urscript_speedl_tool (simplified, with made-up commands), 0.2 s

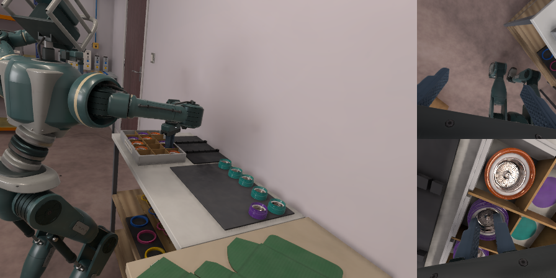R -130 461 1257, 0 100 0, -42 0 -91, 22. L -670 199 1381, 0 100 0, 90 0 -43, 110. Base. Camera 499, 4 30 95, 99 -15 0

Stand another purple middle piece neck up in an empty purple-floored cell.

right: speedl(in_tool([0.009, 0.008, -0.091, 0.00, 0.00, 0.00]), a=5)
right: rq_move(219)
left: speedl(in_tool([0.000, 0.000, 0.000, 0.00, 0.00, 0.00]), a=5)
left: rq_move(0)
set_base([0.000, 0.000, 0.00])
